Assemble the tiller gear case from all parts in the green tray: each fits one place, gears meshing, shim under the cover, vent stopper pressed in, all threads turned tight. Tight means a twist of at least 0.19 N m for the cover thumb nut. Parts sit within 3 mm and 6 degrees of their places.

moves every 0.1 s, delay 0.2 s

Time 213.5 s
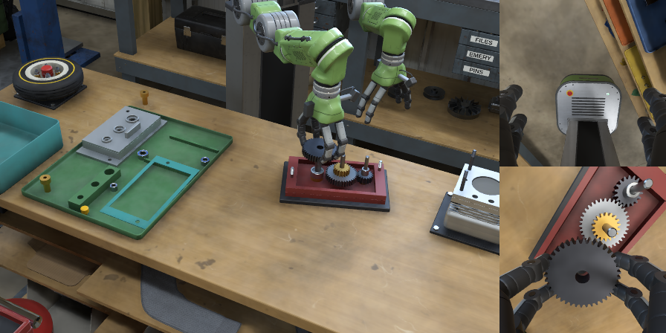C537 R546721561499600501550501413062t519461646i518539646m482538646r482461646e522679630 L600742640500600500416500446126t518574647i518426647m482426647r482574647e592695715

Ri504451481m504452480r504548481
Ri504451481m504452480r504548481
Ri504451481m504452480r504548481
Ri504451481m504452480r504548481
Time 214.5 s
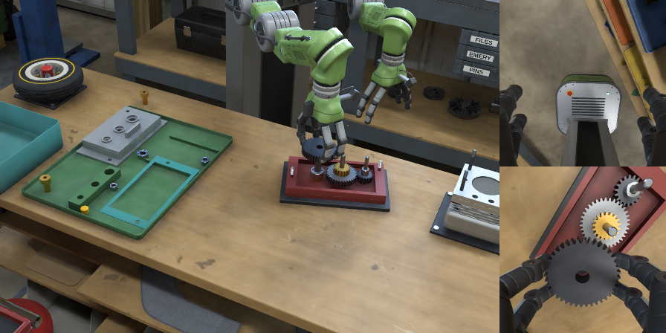C537 R546720561499600501550502413062t519461646i518539646m482538646r482461646e522679630 L600742640500600500416500446126t518574647i518426647m482426647r482574647e592695715

Ri504451481m504452480r504548481
R500496501i504451481m504452480r504548481
Ri504451481m504452480r504548481
R500498501i504451481m504452480r504548481
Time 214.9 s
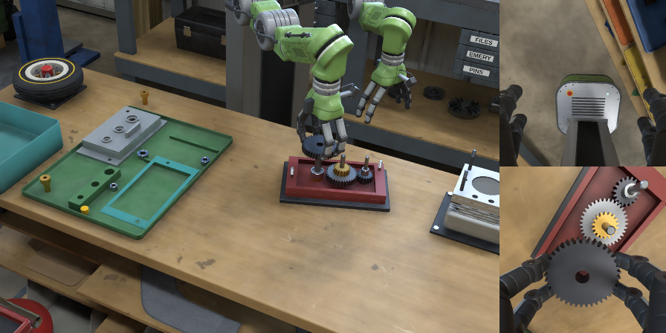C537 R546719561499600501550501413062t519461646i518539646m482538646r482461646e522678630 L600742640500600500416500446126t518574647i518426647m482426647r482574647e592695715

R500500502i504451481m504452480r504548481
R500502502i504451481m504452480r504548481
R500502502i505451481m504452480r504548481e500501499
R500503501i505451481m504452480r505548481
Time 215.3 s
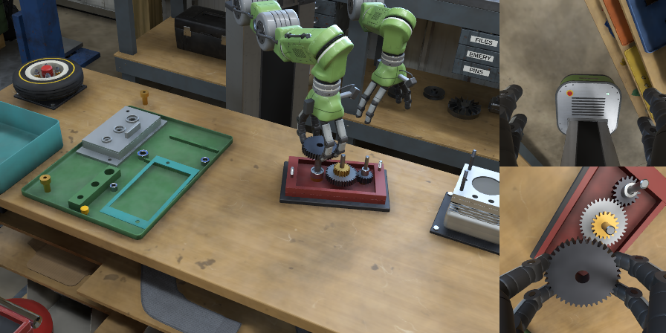C537 R546719561499600501550501413062t519461646i518539646m482538646r482461646e522678630 L600742640500600500416500446126t518574647i518426647m482426647r482574647e592695715

R500503501i505451481m504452480r505548481
R500503501i505451481m504452480r505548481
R499503502501500500500i505451481m505452480r505548481
Ri505451481m505452480r505548481
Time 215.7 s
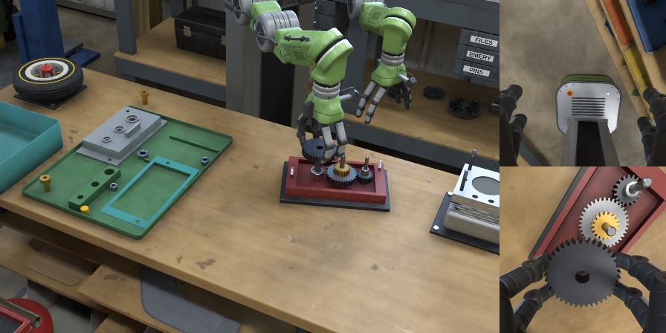C537 R546721561499600501550501413062t519461646i518539646m482538646r482461646e522679630 L600742640500600500416500446126t518574647i518426647m482426647r482574647e592695715

Ri505451481m505452480r505548481
R500503501500500500500i505451481m505452480r505548481
Ri505451481m505452480r505548481
Ri505451481m505452480r505548481
R499502502i505451481m505452480r505548481
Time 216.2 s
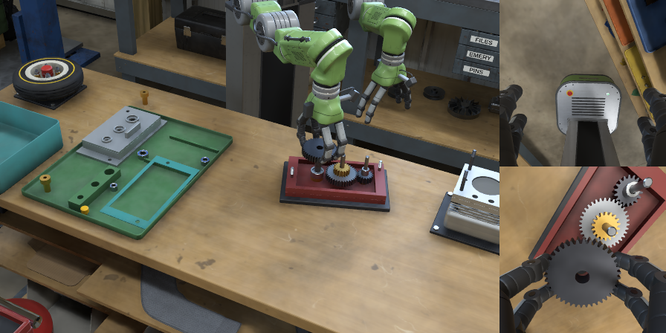C537 R546721561500600501550501413062t519461646i518539646m482538646r482461646e522679630 L600742640500600500416500446126t518574647i518426647m482426647r482574647e592695715

R500500502i505451481m505452480r505548481
R500498502i505451481m505452480r505548481
R500497503i505451481m505452480r505548481
R499497503i505451481m505452480r505548481
R499498502i505451481m505452480r505548481
